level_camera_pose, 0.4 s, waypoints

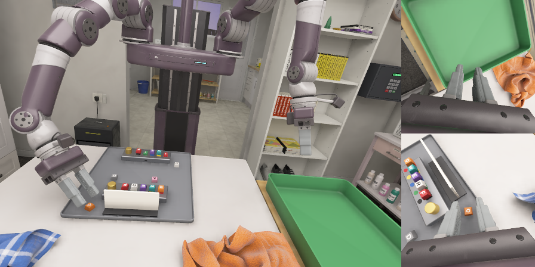R -239 387 427, 63 74 -24, -35 0 -94, 31. L 341 249 551, 19 92 -35, -48 -23 -85, 21. Base. Camera 433, 5 39 92, 99 -13 0
R440597357563574476465500406031 L585562388519592465452477415021 B500500500

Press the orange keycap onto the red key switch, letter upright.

R442602357 L585562388518592465451478416021 B500499500
